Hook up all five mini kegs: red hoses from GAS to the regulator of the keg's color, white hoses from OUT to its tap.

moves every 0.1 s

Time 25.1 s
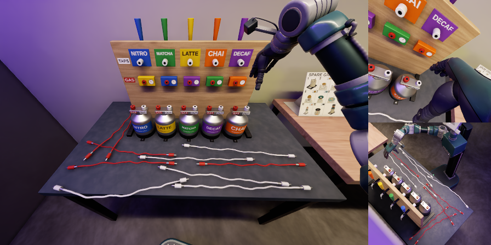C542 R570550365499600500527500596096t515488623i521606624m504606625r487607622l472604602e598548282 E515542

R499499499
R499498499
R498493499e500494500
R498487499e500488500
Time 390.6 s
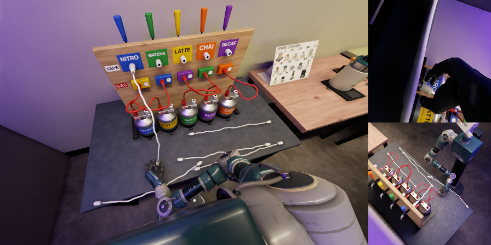C556 R464674299514536592403486521029t515525624i523569625m506569625r490540566l479539560e549629284 E484556

R498500499t500512500i500489500m500488500
Rt500506500i500494500m500494500
Rt501510497i500495499m500496498r500500499l500500499
Rt503525490i499490496m499490495r500500497l500500497
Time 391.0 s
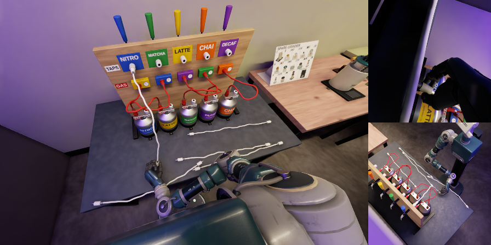C556 R463674299514536592403486521014t515533624i524561625m507562625r490540566l478539560e549629284 E484556

Rt505537481i497483493m499483491l501500497
Rt505536481i497482492m499482491r500500497
Rt504536481i497480492m499481491r500500497l501501497
hold
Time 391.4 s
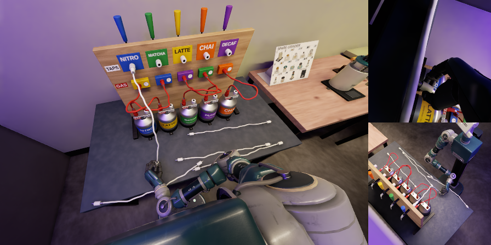C556 R463673299514536592403486521011t516535623i524561625m508562625r490540562l479540556e549629284 E484556

Rr500500497
Rt504534483i496482493r500501497l500500498
Rt504533484i496483493m496482491l500500498
Rt504531485i496484494m496483492r500501497l500500498
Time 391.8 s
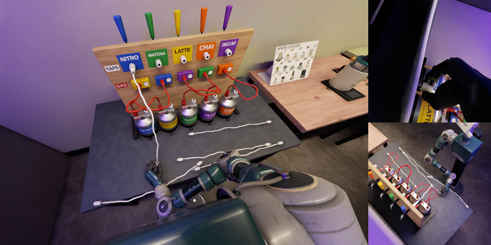C556 R464674299514536592403486521011t515535624i524561625m507562625r490541559l479540553e549629284 E484556

Rt504530486i497485494m497484492l500501498
Rt504529487m499485493r500501498
hold
R499495497r500501499l500501499
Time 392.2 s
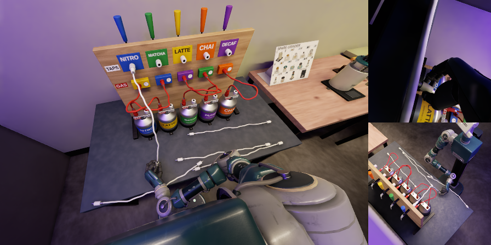C556 R464673299514536592403486521011t515535624i524561625m507561625r490542557l478541552e549629284 E484556

R498490495r500501499
R496485497500500499500t503529487r500502499
R493481502
R489478511499500496500
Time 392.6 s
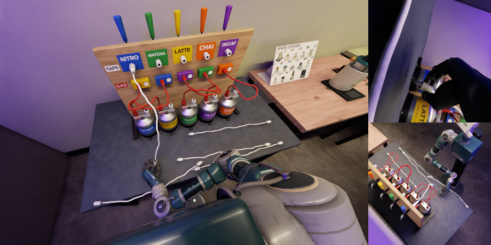C556 R461666299515536592403488521011t516535624i524561625m507561625r490543556l478542551e549629285 E484556

R486476519498500492500e491491517
R485475525496500487500e487488522
R484475528494499483500e484487523
R482473532493498480500e480484525
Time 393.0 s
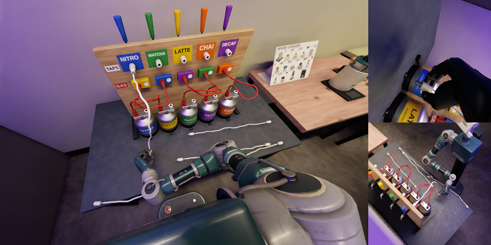C556 R455656310522539589403510520011t516535624i524561625m507561625r490543556l478542551e544624293 E484556

R480471537494498477500e475480527
R480470540495496478500e474477528
R483472540496495481500e478475528
R489476537498495486500
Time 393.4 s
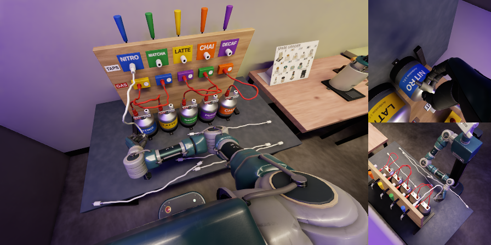C556 R448643328529537588409541513011t515535624i524561625m507561625r490543556l478542551e534615305 E484556

R495480532500495491500
R503481524502495497500
R509480519504495501500
R509473519508492507500
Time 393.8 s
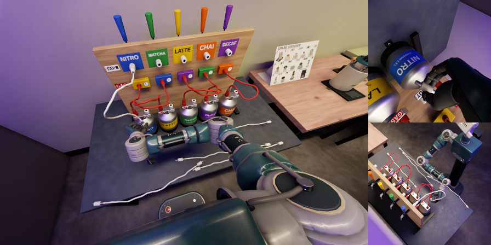C556 R450634339523533592410543507011t515535624i524561625m507561625r490543556l478542551e537607312 E484556

R506465521511490513500
R504468520513490517500
R501474518513490519500
R500482517511491518500e529495498
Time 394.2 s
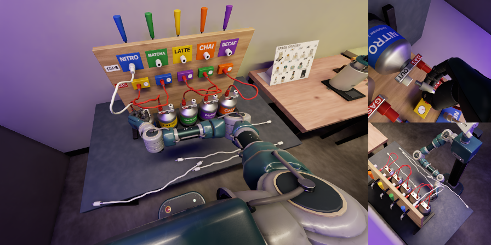C556 R450621348502518598402518499011t515535624i524561625m507561625r490543556l478542551e551603314 E484556

R499487518510492517500
R498496519508494514500
R498505518506496510500
R498509515504497506500
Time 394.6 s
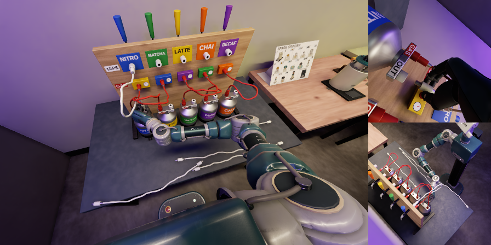C556 R449620357492506599400500492011t515535624i524561625m507561624r490543556l478542551e558604311 E484556

R499510511
R499506505
hold
hold
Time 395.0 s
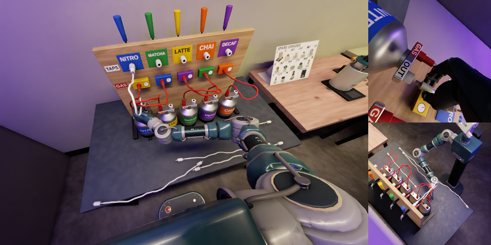C556 R449622359491505599400499491011t515535624i524561625m507561624r490543556l478542551e559605310 E484556

R500499499
hold
hold
R499501498499500500500
R499503498
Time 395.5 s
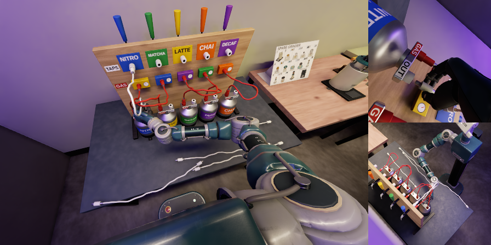C556 R449622359491506599400499491011t515535624i524561625m507561624r490543556l478542551e559605310 E484556

R499505498499500500500
R499505499
R499505499
R500504499
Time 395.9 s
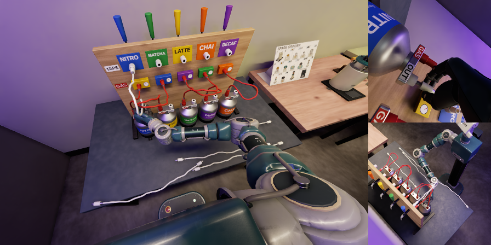C556 R449624359491507599400499491011t515535624i524561625m507561624r490543556l478542551e558606309 E484556

R500502499
hold
hold
hold
R500504499t504534483i497481492m499483492
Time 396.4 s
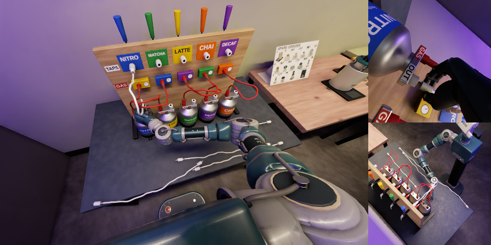C556 R449625359491507599400499491011t515535624i524561625m507561624r490543556l478542551e559607309 E484556

R500507499t504536481i497480491
R501511499500500499500m498482491
R502514499t505536481e501502498
R503515499e501501498
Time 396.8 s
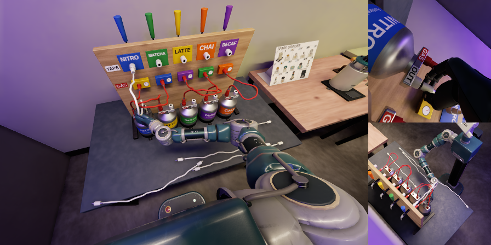C556 R449627360491505599400498491011t514535623i524560625m506561625r490543556l478542551e558608309 E484556

R503516499
R503515498t507537480i496482492
R503511499
hold
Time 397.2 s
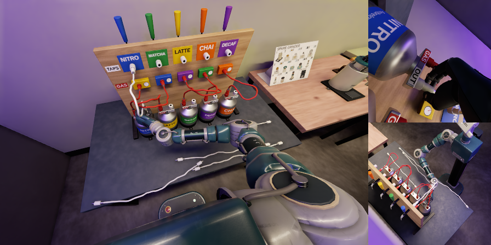C556 R449629360490505599400498491011t513536623i522561625m505562625r490543556l478542551e558608309 E484556

hold
hold
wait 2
R500502499
R499496499
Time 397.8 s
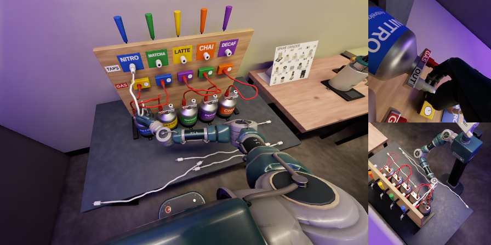C556 R449629360491506599400498491011t513536623i522561625m505562625r490543556l478542551e558608309 E484556

R499495499
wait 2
Rt503528487i499485495m500486494
Rt501510497i500495499m500495499
Rt500499500i500501500m499500500
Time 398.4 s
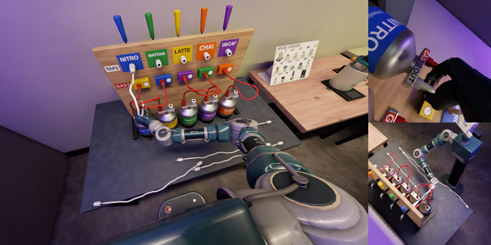C556 R449628359491507599400499491012t515535624i523562625m506562625r490543556l478542551e558607309 E484556

R499498499t499499500i499501500m499501500
Rt499499499i499502499m500502499
Rt499498500i499502500m500502500
Rt499493500i500506500m500506500r500499501l500499501
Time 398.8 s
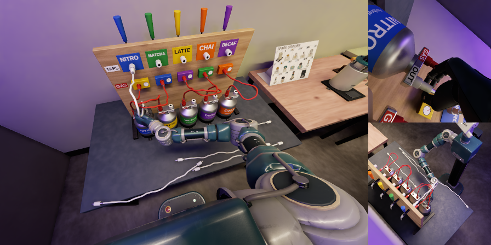C556 R449627359491506599400499491017t515532623i522564625m505564625r490543556l478542551e558607309 E484556

Rt499486500i501511500m500511500r500499502
Rt500485500i501513500m501513500r500498506l501498505
Ri501508500m501508500r500499504l501499503
Rr500498507l501499506
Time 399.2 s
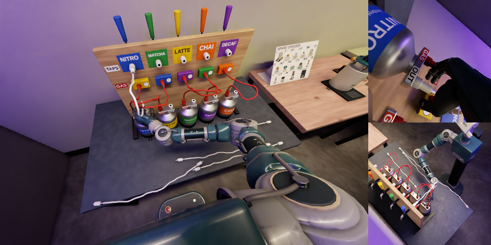C556 R449627359491507599400499491043t515518624i523577625m506575625r490541560l478540555e558607309 E484556

Rt500499501m501502501
Rr500499504l500499504
Rm501502500l500500502
R499500497m501502500r500500501
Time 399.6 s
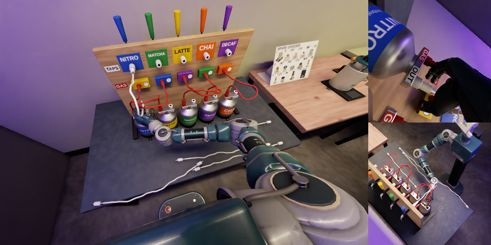C556 R449627359491507599400499491045t515517625i523577625m506576625r490540565l479539559e558607309 E484556

R500500491m500503500
R502499483
R505500475499501501500
R508501470497502502500m500499500e507507492
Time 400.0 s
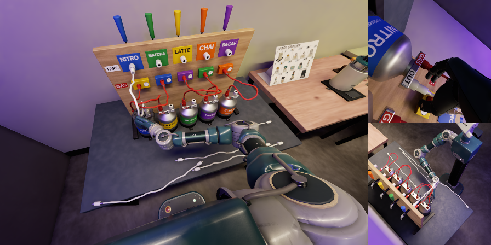C556 R450628352491507599400498491046t515517625i523577625m506579625r490540566l479539560e560609307 E484556

R512503471494504505500e508509489
R514505475490506508500e508512485
R515507477486509511500e507514482
R515508478483511513500e504515481
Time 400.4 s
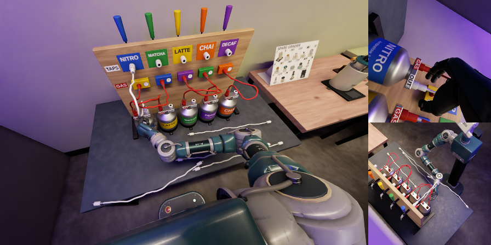C556 R457630341498521598401486501046t515517625i523577625m506578625r490540566l479539560e563614301 E484556

R515509479482513515500e504516480
R515511480481513515500
R516512481481513515500
R516514482481514514500
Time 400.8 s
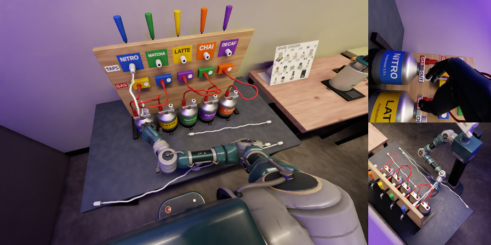C556 R464636332508549587409468526046t515517625i523577625m506577625r490540566l479539560e565621292 E484556

R516515483481514514500
R515516484481514514500
R515517485481515514500
R515517485481515514500e506507480
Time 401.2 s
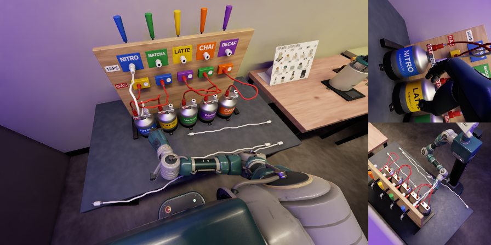C556 R471644325511574566426461555046t515517625i523577625m506577625r490540566l479539560e567626281 E484556

R516517485481515514500e509505481
R517518485482515513500e510504480
R518517485482515513500e512503480
R520516486481516513500
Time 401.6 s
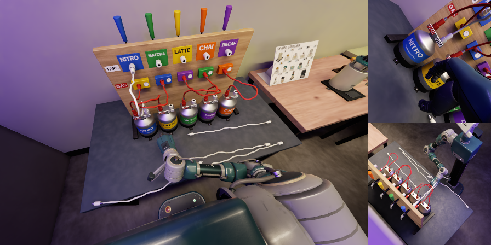C556 R479653317505591541449467580046t515517625i523577625m506577625r490540566l479539560e571628273 E484556

R521515486481516512500
R521514485481516512500
R521513486483515511500
R521513487485513509500
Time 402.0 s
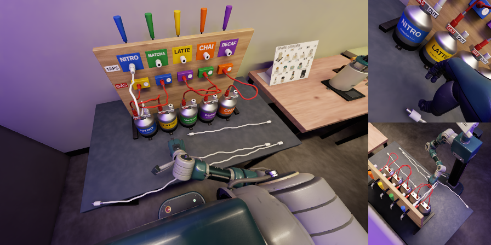C556 R488660311494599514476485596046t515517625i523577625m506577625r490540566l479539560e578627264 E484556

R519516488488510507500
R515518489492507505500
R510518493495504503500
R504514497e507496498
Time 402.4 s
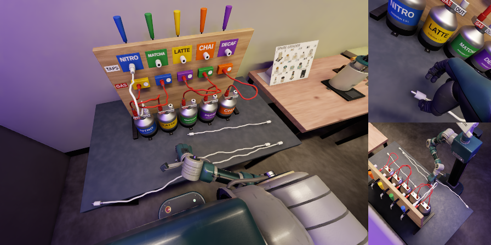C556 R494667306486599501488497599046t515517625i523577625m506577625r490540566l479539560e584624258 E484556

R501508498
hold
hold
R499500500
R499501500t500503500i500498500m500497500
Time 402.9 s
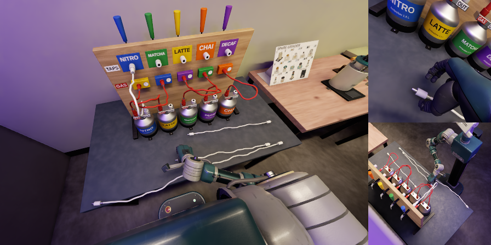C556 R495669306486599501488497599046t515517625i523577625m506577625r490540566l479539560e585624258 E484556

R500506500t500509500i500492500m500492500
R501512500500500499500t500511500i500488500m500488500
R501515500500499499500t501511498i500496500m500496499r500500499l500500499
R500513500t500501500i500499500m500499500r499500500l501500500
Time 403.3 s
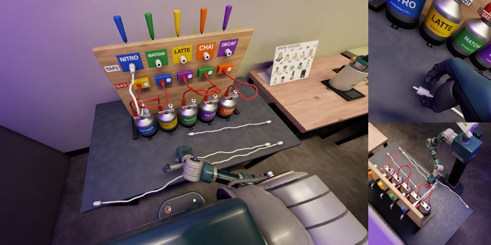C556 R495673306486599501487497599026t515527624i523568625m506568625r490540566l479539559e585624257 E484556

R500510500t500500499i500499500m500499500
R499508499t501513497i499491498m500491498r500500499l500500499
R499507499t500501500i500498500m500499500r500500501l500499500
R500505499t500503500i500498500m500498500r500500501l500499500
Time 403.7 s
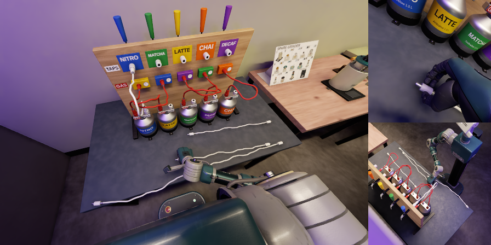C556 R495677306486599501487497599015t516534623i523564624m506564624r490540565l479539559e585624257 E484556

R500503499t500504500i500498500m500498500r500501498l500500498
Rt501507498i500496499m500495499r500500497l501500497
Rt500496501i501501501m500501501r500500501l500500501
Rt499493501r500500502l500500502
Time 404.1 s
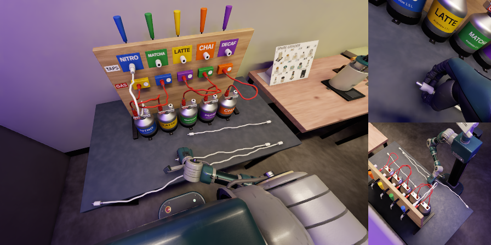C556 R495678306486599501487497599016t516533623i524564625m507563624r490540564l479539557e585624256 E484556

Rt499493501m500503501r500500502l500500502
Rt500497501
R499501500t500502501i500496500m500499501
Rt500505500i500493499m500496500
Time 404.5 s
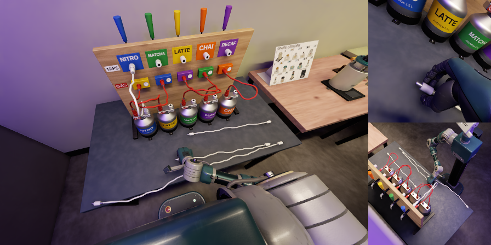C556 R495678306486599501487497599022t515528624i524565626m506565625r490540566l479539559e585624256 E484556

Rt500506499i500493499
Rt500507500m500495500
Rt500502499i499499500m500501500
Rt502517494i498493497m499494497r500500499l500501499
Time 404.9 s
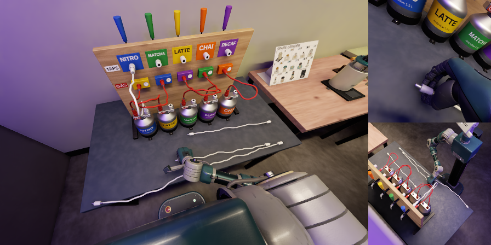C556 R495678306486599501487497599015t515530625i524560626m506561625r490540566l479539559e584624257 E484556

Rt504531487i497485494m499488494r500500497l501500497
Rt505535483i497482492m499484492
Rt505537481i496480491m499483491r500500497l501501497
Rr500500497l501501497
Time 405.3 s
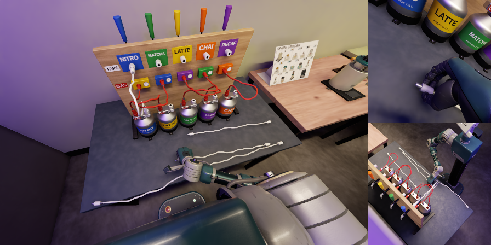C556 R495678306486599501487497599011t515534624i524560625m506561624r490540563l479539556e584624256 E484556

Rt505536482
Rt505534483r500500497l500500498
hold
Rt505532485i499481492m500485493r500501497l500500498
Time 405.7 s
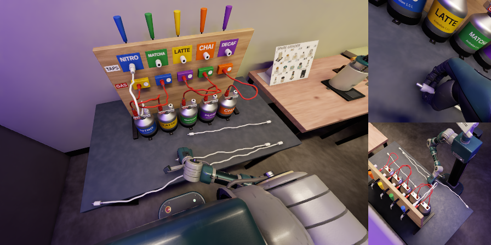C556 R495678306486599501487497599011t514534624i522560625m505560624r490540560l479540554e585624257 E484556

Rl500501498
R500500500t504531486i498482493r500501498
R500495499t504530486i497483493m501486493r500501498
R500489499t504529487l500501499
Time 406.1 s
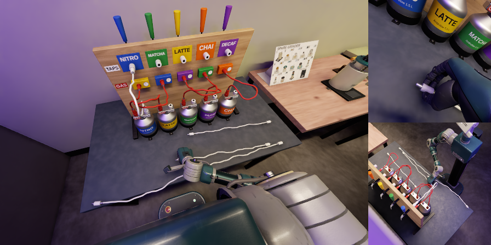C556 R495677306487599501487497599012t514534624i523560625m505560624r490541557l479541552e585624256 E484556

R499482501r499501499e504496507
R499476502499499501500t503528488m499486494r499502499
R499470504498498504500i498484494
R500465507497497508500m499487494
